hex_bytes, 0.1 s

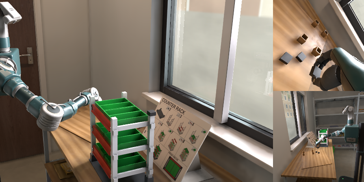R -150 695 1566, 12 99 -12, 70 0 72, 22, tips 15 29 124, 24 65 126, 7 66 125, -10 42 57, -22 42 51. Base. Camera 776, 1 30 95, 100 -2 0

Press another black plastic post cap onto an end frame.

73677F7167FA800812EBC800800800800800800800800800800800800800800800800800800
